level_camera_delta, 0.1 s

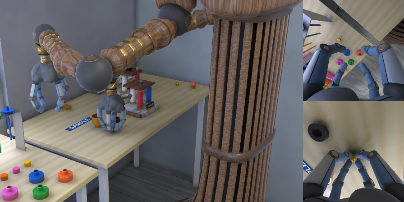R -181 854 1768, 0 100 0, -14 0 -99, 21, tips 0 -20 179, 20 0 180, 0 21 180, -21 0 179. L -391 606 1456, 0 100 0, 64 0 77, 69, tips 0 45 179, 44 0 179, 0 -44 179, -44 0 179. Base. Camera 874, 1 37 93, 100 -2 0

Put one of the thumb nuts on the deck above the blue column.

R500500500500500500483t500507496i490500494m500491494r510500494 L500500500500500500501t500501500i501500500m500499500r500500500 B500500500
